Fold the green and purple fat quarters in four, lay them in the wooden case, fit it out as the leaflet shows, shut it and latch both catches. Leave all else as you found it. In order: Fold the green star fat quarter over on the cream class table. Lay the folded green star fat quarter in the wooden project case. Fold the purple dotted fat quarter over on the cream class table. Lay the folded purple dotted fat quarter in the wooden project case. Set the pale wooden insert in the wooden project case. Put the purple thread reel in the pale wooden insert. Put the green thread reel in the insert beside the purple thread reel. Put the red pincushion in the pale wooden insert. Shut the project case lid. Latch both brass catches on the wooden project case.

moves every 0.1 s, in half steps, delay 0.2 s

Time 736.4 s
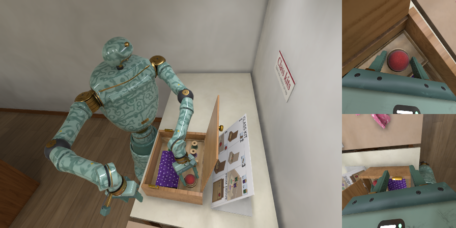C545 R435685311514599498401514507055e364635346 L496721344523586456412500453066e498658437

L499394505502504499500
L496402509503506498500
L496418516506512499500
L491434524510518497500
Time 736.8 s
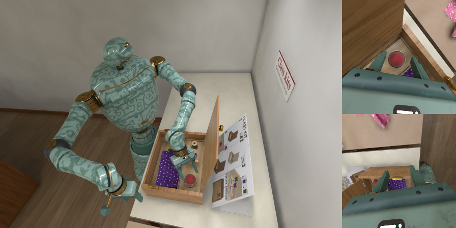C545 R435685311514599498401514507055e364635346 L496702344523587456411501455066e503647438

L490454534513526494500
L487468541515532493500
L487480548516536492500
L485484552518538491500
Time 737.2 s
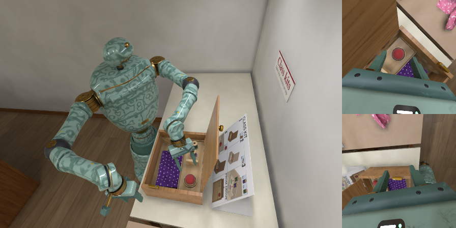C545 R435685311514599498401514507055e364635346 L494692350520589458405506469066e507642440

L485488552518540491500
L485488552518540491500e519480519
L485488552518540491500
L485488552518540491500
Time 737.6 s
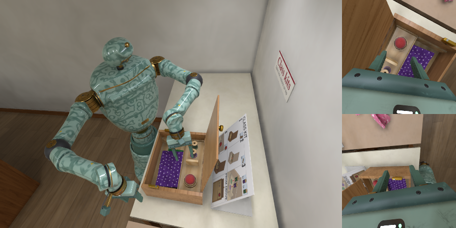C545 R435685311514599498401514507055e364635346 L491689361514593465401515501066e513638446

L486490553518538491500
L487490555518538491500
L486492558516540492500
R505494504499500498505 L488496561515542493497
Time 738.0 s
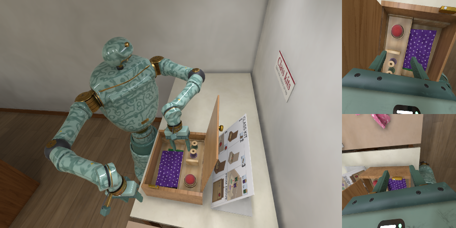C545 R436685311514599498401514507055e364635346 L488687372512596473407520530066e517634449

R536470513499502487500 L491500566514542496500
R571444525496504474505 L495502569514542496497
R587430531496506470500 L496506570512542497500
R589428535496504467506 L496510575511542498500
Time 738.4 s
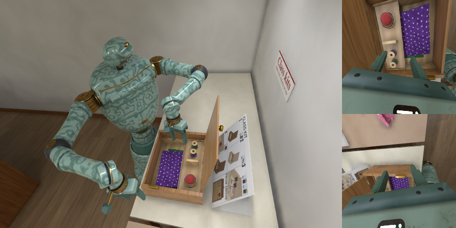C545 R441681312520598497402520507066e364635346 L486686383509597479419519555060e520634454

R590428532496504467500 L495512576509544499500
R587430531496506467505 L495510576509544499495
R590428532495506465500 L496510578511544498500
R587428531496504467506 L496510575511542498497
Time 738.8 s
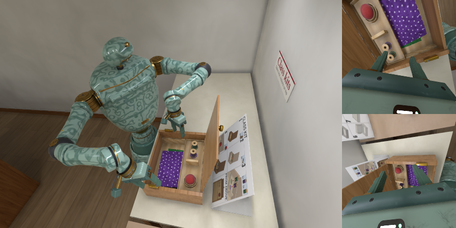C545 R462665320544589492411545510077e371633346 L485689400504599484443516581055e528636466

R587426531496504467500 L496510575511542498500
R586428530496504467505 L497510577511542498500
R587428531495506465500 L496510578511544498500
R586426530495506465506 L495510576509544499495
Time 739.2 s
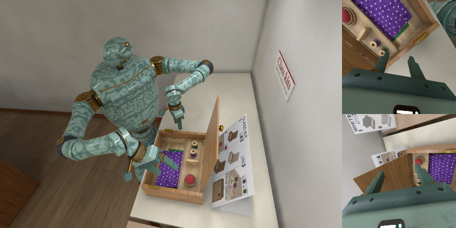C545 R481649326564576488425565511088e379633348 L484691416501599489471510595052e532638475

R584426531496504467500 L496510575509542499500
R579432529496504470500 L497510577511542498497
R551456518496504479500 L497510577511542498500
L497508572509540499500
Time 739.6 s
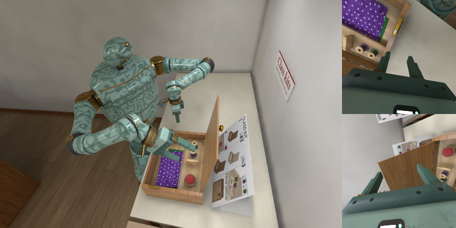C545 R499634333579559484442581512094e390632350 L484693432500600495502505600044e535640485

R500498500 L497504544506526499500
L498502515
hold
hold
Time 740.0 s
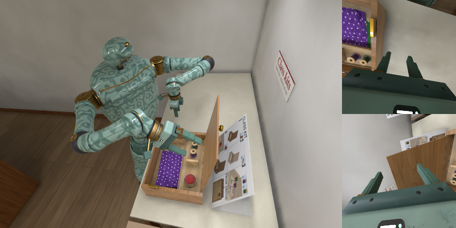C545 R501632334581556483446583512094e391632351 L483694441500600499521501598044e536641491

hold
hold
L498498501
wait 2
L498500501
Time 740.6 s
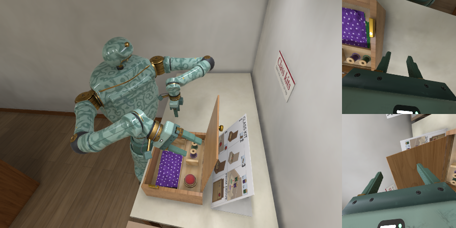C545 R502632334581556483446583512094e391632351 L483694441500600500521500598044e536641490

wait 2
R525516494
R552536489
R566546490
R564542489
R564544489
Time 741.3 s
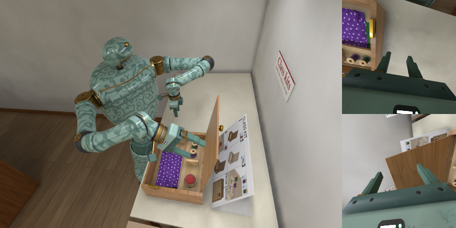C545 R509637332581556483445583512094e399634354 L483694441500600500521500598044e536641490

R559540490
R538524493
R507504500500500500469
R460480508
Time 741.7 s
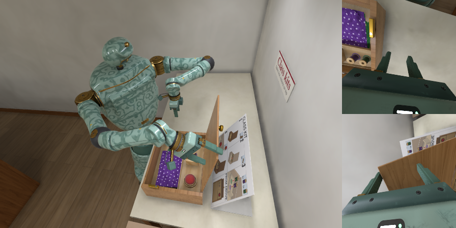C545 R521646330581556483445583512094e411636361 L483694441500600500521500598044e536641490

R422464515499500503460
R404464519500500504460 L497498499
R399474522501500506460
R397488523501500506460
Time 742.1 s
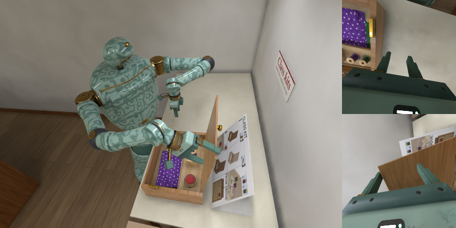C545 R512642332580557483444582511094e398635353 L483694441500600500521500598044e536641490

R399500522501500506478
R397514523502498508500
R399526522502498508473
R400538521502500508500
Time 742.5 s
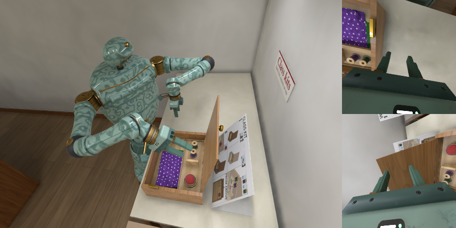C545 R490640336578560483442580512039e378636347 L483694441500600500521500598044e536641490

R406548520502500508496
R411556519502498508500
R415564519502498508500
R422570517502500508500
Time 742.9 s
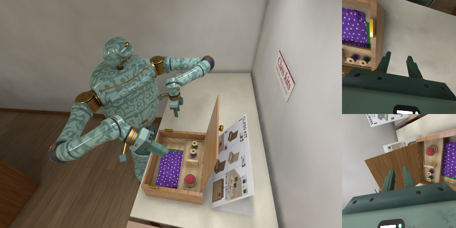C545 R470649340575564483438577513023e359641346 L483694441500600500521500598044e536641490

R425576515501500506500
R431584514501500506500
R437588512501498506506
R446590512501498506500
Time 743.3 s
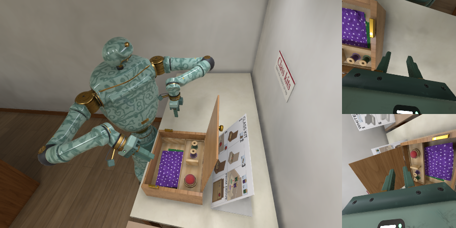C545 R454664344573567484435574514023e342647350 L483694441500600500521500598044e536641490

R452594510501500506504e448512522
R461594510501500506500
R469590507501500506504
R474584504501500506500
